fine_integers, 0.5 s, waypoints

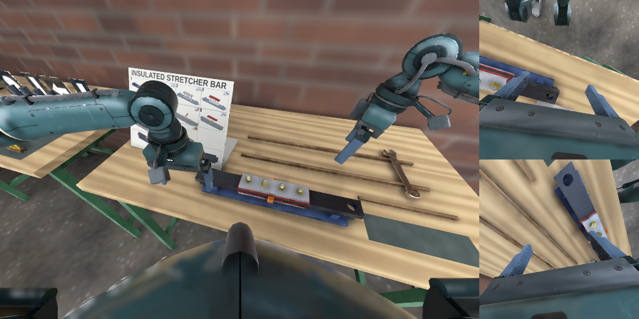R 425 -279 176, 3 18 -98, -78 62 9, 110. L 353 136 120, 0 0 -100, 14 99 0, 110. Base. Head 0 46. Camera 110 0 453, 70 0 -72, 0 -100 0
42454,-27906,17612,-13028,27344,2337,10955,35250,13620,12016,2236,31312,30,10977,0,0,0,22,8006

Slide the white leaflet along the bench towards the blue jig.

40039,-32850,18119,-13467,28364,77,10955,35226,13607,12024,2235,31302,47,10977,0,4,2,29,8004
